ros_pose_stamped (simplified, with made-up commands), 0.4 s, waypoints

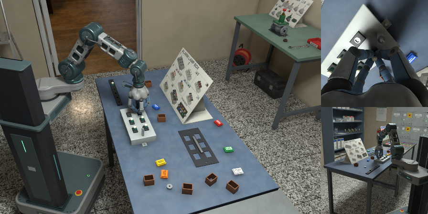R 95 -548 67, 0 0 -100, 53 -85 0, 10, tips 0 -14 157, 14 0 157, 0 15 157, -15 0 157. Base. Camera -1126 -929 1045, 78 17 -60, 23 -97 3
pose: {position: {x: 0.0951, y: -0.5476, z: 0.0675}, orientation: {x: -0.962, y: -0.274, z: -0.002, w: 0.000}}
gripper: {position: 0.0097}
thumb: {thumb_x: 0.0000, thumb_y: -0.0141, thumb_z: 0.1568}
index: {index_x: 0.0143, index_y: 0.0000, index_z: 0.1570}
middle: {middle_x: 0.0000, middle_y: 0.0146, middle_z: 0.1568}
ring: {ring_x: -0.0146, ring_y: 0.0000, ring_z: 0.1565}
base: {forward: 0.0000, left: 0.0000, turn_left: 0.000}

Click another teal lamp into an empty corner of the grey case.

pose: {position: {x: 0.0951, y: -0.5477, z: 0.0723}, orientation: {x: -0.961, y: -0.275, z: -0.003, w: 0.001}}
gripper: {position: 0.0000}
thumb: {thumb_x: 0.0000, thumb_y: -0.0041, thumb_z: 0.1519}
index: {index_x: -0.0011, index_y: 0.0000, index_z: 0.1488}
middle: {middle_x: -0.0005, middle_y: -0.0014, middle_z: 0.1481}
ring: {ring_x: -0.0003, ring_y: 0.0000, ring_z: 0.1487}
